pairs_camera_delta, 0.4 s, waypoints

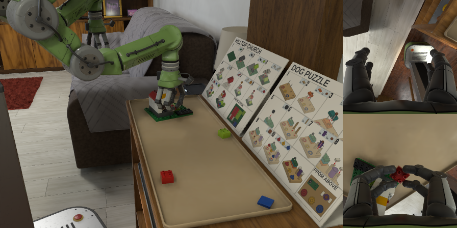R -3 -18 1154, 0 91 41, -53 35 -77, 12, tips 19 -14 130, 18 13 130, -18 13 131, -18 -14 131. L -332 -281 1454, 0 91 41, 56 34 -75, 126, tips 18 74 147, 18 -74 147, -18 -74 147, -18 74 147. Base. Camera 523, 0 -91 -41

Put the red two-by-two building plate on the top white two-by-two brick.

R: position x=-5 y=-67 z=-14 rotation rx=-0.3 ry=-0.1 rz=+0.4 grip=-12 thumb thumb_x=+0 thumb_y=+2 thumb_z=+0 index index_x=+0 index_y=-5 index_z=-3 middle middle_x=+0 middle_y=-5 middle_z=-3 ring ring_x=+0 ring_y=+6 ring_z=-3 | L: position x=+0 y=+0 z=+0 rotation rx=+0.0 ry=+0.0 rz=+0.0 | base forward=+0 left=+0 turn_left=+0.0
